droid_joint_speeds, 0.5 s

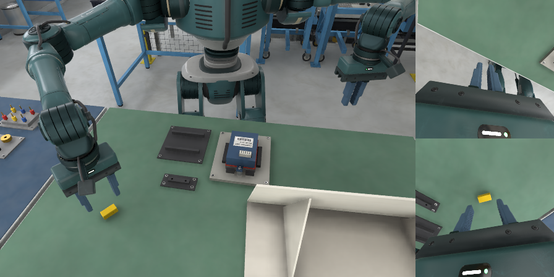R joints 82 46 -86 73 -95 87 -8, 555 -320 913, 1 -1 -100, 58 -81 1, 53. L joints 93 80 -92 129 -89 91 -130, 334 315 967, 0 0 -100, 0 -100 0, 13. Torso joints 392. Base. Camera 910 -93 1400, -73 2 -68, 6 100 -3

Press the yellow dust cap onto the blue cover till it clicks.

[-0.12, -0.05, -0.03, -0.08, -0.04, -0.14, -0.13, 0.52, 0.00, 0.00, 0.00, 0.00, 0.00, 0.00, 0.00, 0.88, 0.000, 0.000, 0.000, 0.000]
